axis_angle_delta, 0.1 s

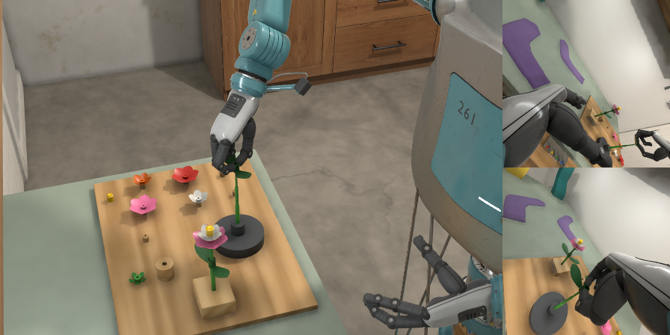R 420 -271 184, 3 7 -100, 91 41 5, 1, tips 17 34 106, 18 57 108, 7 44 67. L 303 54 180, 31 -95 2, -88 -27 40, 96, tips 15 12 123, 21 -106 124, 4 -106 125. Camera 787 598 924, -33 -72 -62, -90 43 -1

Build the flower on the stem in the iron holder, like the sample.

right position: 0.0 0.0 -1.1; gripper: 0.0; thumb: 0.0 0.1 -0.1; index: 0.0 -0.3 -0.2; middle: 0.0 0.0 0.0
left position: 0.0 0.0 0.0
